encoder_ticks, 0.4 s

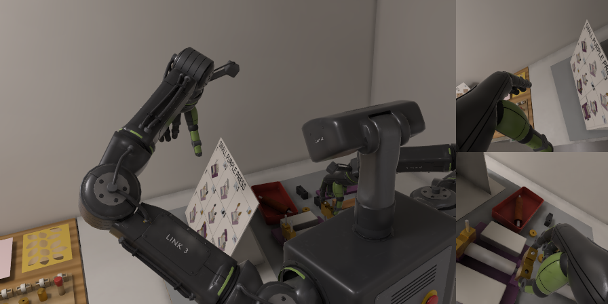R joints 87 85 -93 128 -123 58 -109, 431 -322 121, 5 21 -98, 97 -25 0, 33, tips 14 14 124, 15 79 125, 6 45 63, -10 43 56, -22 42 51. L joints 134 32 -86 91 96 -97 59, 456 117 469, 0 0 -100, -100 0 0, 96, tips 15 12 123, 21 -106 124, 4 -106 125, -13 -107 122, -28 -104 102. Torso joints 440. Base. Camera -400 550 912, 75 -48 -45, -57 -82 -8
3032,3018,994,3502,649,2703,806,33,14,14,124,15,79,125,6,45,63,-10,43,56,-22,42,51,3574,2416,1065,3078,3142,940,2717,96,15,12,123,21,-106,124,4,-106,125,-13,-107,122,-28,-104,102,440,0,0,2048

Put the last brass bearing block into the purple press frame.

2980,3008,966,3491,571,2653,850,18,15,27,123,16,65,123,6,45,63,-10,43,56,-21,41,51,3574,2416,1065,3079,3142,940,2717,96,15,12,123,21,-106,124,4,-106,125,-13,-107,122,-28,-104,102,440,0,0,2048
